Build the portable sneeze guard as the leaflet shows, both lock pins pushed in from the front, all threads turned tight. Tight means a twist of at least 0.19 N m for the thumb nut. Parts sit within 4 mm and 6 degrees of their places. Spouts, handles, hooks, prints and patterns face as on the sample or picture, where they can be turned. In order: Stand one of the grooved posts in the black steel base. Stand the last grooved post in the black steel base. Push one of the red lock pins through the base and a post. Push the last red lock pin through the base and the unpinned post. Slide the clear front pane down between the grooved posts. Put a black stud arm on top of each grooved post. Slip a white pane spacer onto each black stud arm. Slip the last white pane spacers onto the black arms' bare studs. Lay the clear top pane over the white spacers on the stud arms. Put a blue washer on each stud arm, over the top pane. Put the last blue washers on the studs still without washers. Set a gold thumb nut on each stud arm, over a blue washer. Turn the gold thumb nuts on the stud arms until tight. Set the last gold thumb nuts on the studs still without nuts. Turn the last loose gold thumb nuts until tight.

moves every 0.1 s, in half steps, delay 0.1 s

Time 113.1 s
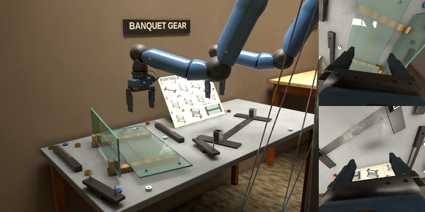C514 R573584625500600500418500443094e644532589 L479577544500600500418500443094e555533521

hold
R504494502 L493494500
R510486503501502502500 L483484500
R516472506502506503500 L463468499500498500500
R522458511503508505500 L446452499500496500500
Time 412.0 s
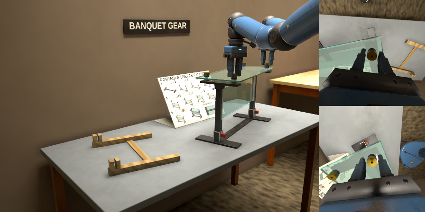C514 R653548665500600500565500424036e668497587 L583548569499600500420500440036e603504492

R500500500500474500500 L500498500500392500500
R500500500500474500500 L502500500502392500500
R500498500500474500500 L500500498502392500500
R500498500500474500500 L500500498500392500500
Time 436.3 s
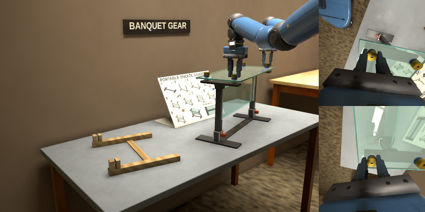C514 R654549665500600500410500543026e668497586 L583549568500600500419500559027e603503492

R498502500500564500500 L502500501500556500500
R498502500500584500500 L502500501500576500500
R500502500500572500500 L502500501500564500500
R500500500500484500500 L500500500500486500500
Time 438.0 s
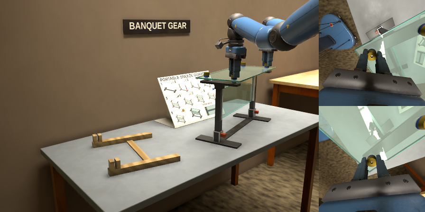C514 R654549665500600500459500591026e668497586 L582549569500600500482500598025e603503492

hold
L502500500500508500500
hold
R498500500500502500515 L502500500500506500516
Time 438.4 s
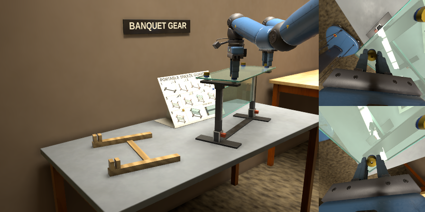C514 R654549665500600500459500591026e668497586 L582549569500600501502499600025e603504492

hold
hold
hold
hold
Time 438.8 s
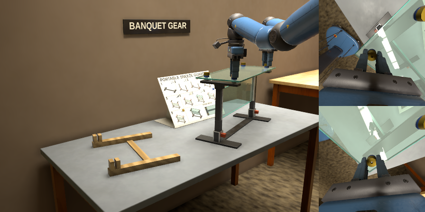C514 R654549665500600500459500591026e668497586 L582549569500600501502499600025e603504492

L500500500500502500500
R500500500
hold
hold
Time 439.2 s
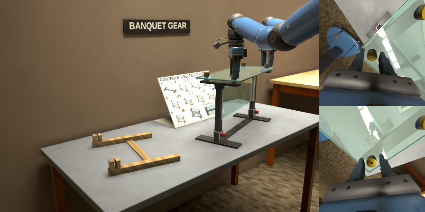C514 R653550665500600500460500592041e668497587 L582549569500600500504500600041e603504492

hold
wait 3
R501498498
hold
hold
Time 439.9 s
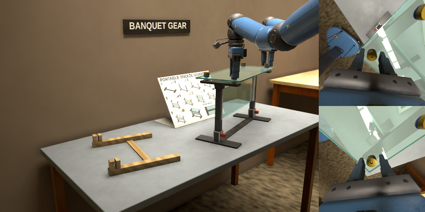C514 R653549665500600500460500592041e668497586 L582549569500600500504500600041e603504492

hold
R500488500 L500488498
R500474502502500501500 L498474499
R508456508507502502500 L490456502502498501500
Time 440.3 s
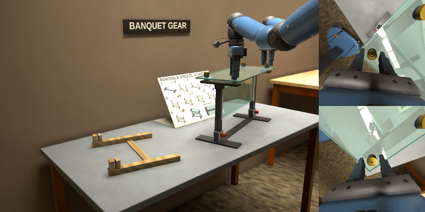C514 R654549665500600500460500592041e668497586 L582548569500600500504500600041e603504492

R518444516509504502500 L481444505507498502500
R529436526513506503500 L467438510514496505500
R535436535519506502500 L456438513518494506500
R540438538521508503500 L448438513522492505500
